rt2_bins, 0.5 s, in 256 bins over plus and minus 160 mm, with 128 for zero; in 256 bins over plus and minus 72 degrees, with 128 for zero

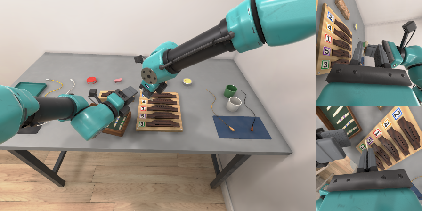R 699 -61 163, 29 22 -93, 50 -86 -5, 2. L 711 5 173, 49 -87 -6, -26 -21 94, 33. Camera 275 122 583, 60 -33 -73, -45 -89 4

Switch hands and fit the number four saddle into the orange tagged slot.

0 146 96 107 110 133 152 255 93 189 148 128 128 128 0
